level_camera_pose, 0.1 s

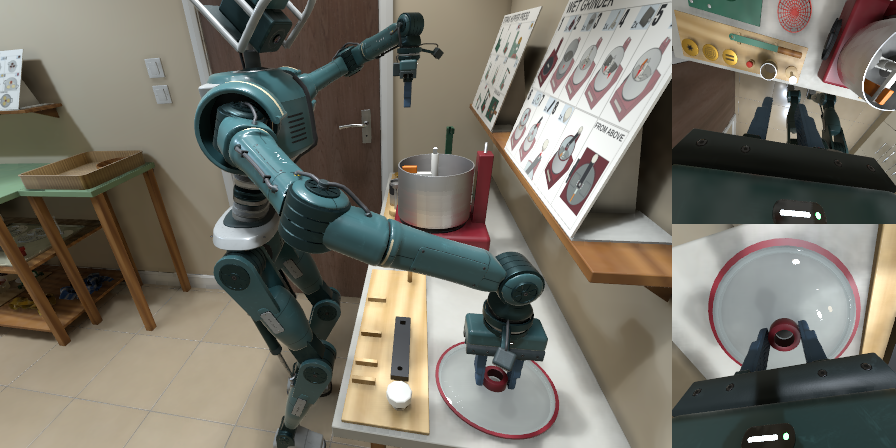R 233 527 414, 0 100 0, -98 0 20, 39. L 208 177 1138, -2 100 1, -20 0 -98, 32. Base. Camera 551, -3 45 89, 100 7 0
R558632353500600500402500520039 L552544534498600501480500402032 B500500500

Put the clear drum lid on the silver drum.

R558628353500600500402500520000 L552544534499600501480501402032
